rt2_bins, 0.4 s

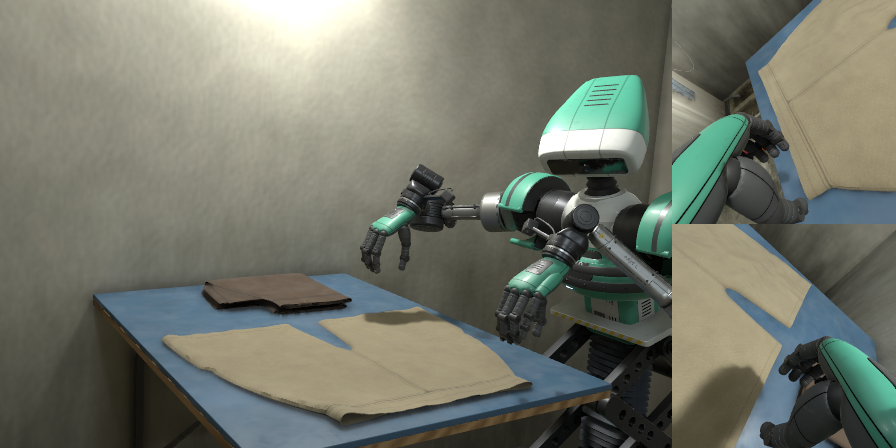R 510 -229 922, 0 0 -100, 100 3 0, 57, tips 15 10 124, 21 83 126, 4 83 125, -12 83 122, -27 88 109. L 530 214 898, 0 0 -100, -100 0 0, 57, tips 15 -10 124, 21 -83 126, 4 -83 125, -12 -83 122, -27 -88 109. Base. Camera 1463 1118 1270, -51 -85 -15, -86 51 5

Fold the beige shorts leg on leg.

0 110 133 107 129 129 133 142 129 138 127 128 122 128 128 125 128 128 125 128 128 124 128 134 127 113 128 128 128 143 128 118 127 128 134 128 128 131 128 128 131 128 128 131 128 128 128 128
